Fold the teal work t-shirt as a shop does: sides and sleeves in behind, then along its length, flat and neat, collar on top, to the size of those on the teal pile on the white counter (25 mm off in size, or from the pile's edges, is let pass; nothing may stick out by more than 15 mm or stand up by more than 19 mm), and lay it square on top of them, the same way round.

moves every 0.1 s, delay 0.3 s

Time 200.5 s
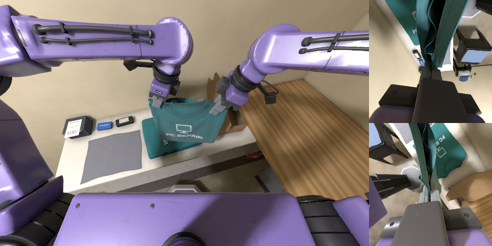C558 R524586313466594506518500598008e600514253 L475586321466594506482500402008e416526288 E500558

B500500539
L501500500500500500500 B500500532
B500500524
R501500500 L502500500 B500500517
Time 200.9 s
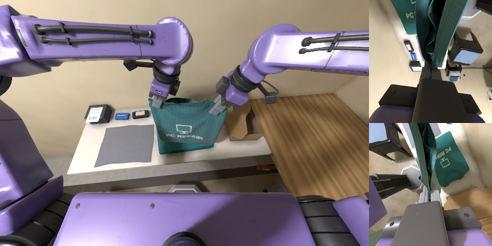C558 R524586313466594506518500598008e600514254 L475586321466594506482500402008e415526287 E500558

R502500500 B500500509
hold
hold
hold
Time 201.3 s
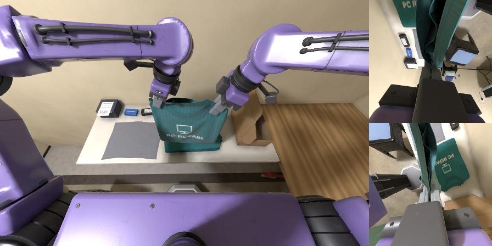C558 R524586313466594506518500598008e601514252 L475586321466594506482500402008e416526288 E500558

hold
hold
hold
hold
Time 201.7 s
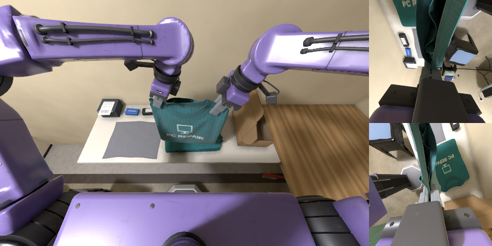C558 R524586313466594506518500598008e600514252 L475586321466594506482500402008e416526288 E500558

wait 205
R499500500500503500500 L499500504500502500500
R497500501500505499500e497498500 L499500509500504499500
R495500502500507499500 L498500514500506499500
R494500502500508499500e496498501 L497500516500508499500
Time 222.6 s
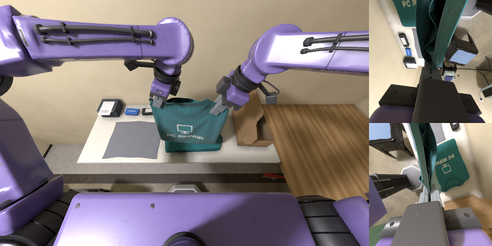C558 R524586313466594506518500598008e601514252 L475586321466594506482500402008e416526288 E500558

R493500502500509500500e496497500 L496500518500509500500
R493500502500510500500e496497500 L497500519500510500500
R492500502500511500500e494496500 L497500520500511500500
R492500502500512500500e492495500 L497500521500511500500
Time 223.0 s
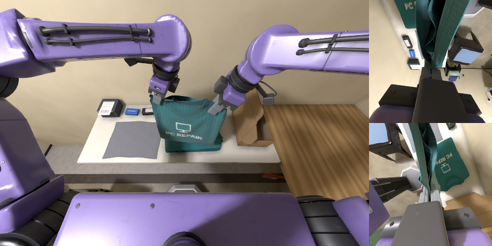C558 R523586314467594509526500597008e599513252 L475586326467594509474500403008e415528290 E500558

R490500502500512500500e490494500 L497500522501512500500
R488500502500513500500e489493500 L497501523501512500500
R487501502500513500500e487493501 L497501523501513500500
R487501502500513500500e485492501 L497501523500514500500
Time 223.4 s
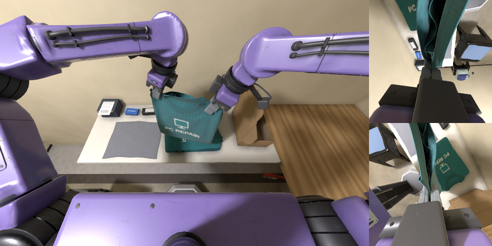C558 R520586315469594513539500592008e597512253 L474586333468594512462499407008e414532292 E500558

R486501502500514500500e483491501 L497501523500514500500
R484501502500514500500e481491500 L497501523500514500500
R483501502500515500500e479491500 L497501523500515500500
R482501502500515500500e477492500 L497501523501515500500
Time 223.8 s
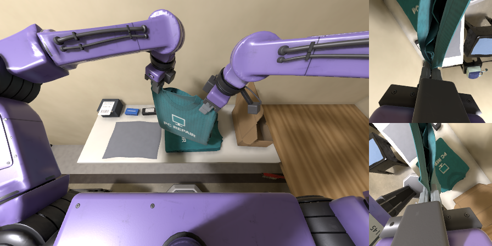C558 R515587316472594518554500584008e591509253 L473586342471594518446500416008e413539296 E500558

R481501502501515501500e476491500 L497502523501515500500
R480502502500515501500e474492501 L498502522501515500500
R479502501500515500500e472492501 L498502521500516500500
R479502502500515500500e471493501 L498502520500516500500
